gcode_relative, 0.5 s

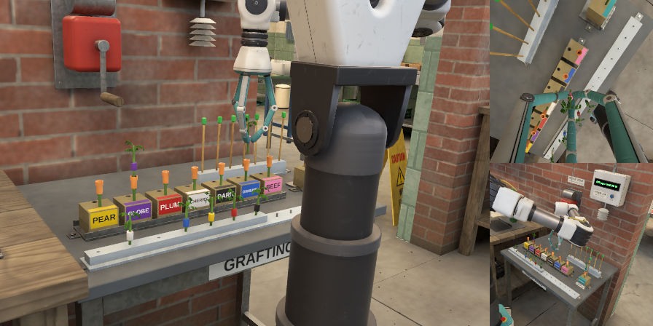R 455 -131 172, 0 0 -100, -99 -12 0, 6, tips 0 -12 199, 7 4 199, -7 4 199. Camera -446 414 401, 83 -49 -27, -50 -86 5

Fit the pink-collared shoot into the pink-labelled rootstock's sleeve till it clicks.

G91 G1 X28.3 Y-61.1 Z-10.9 A0.0 B0.0 C0.0 S0.0
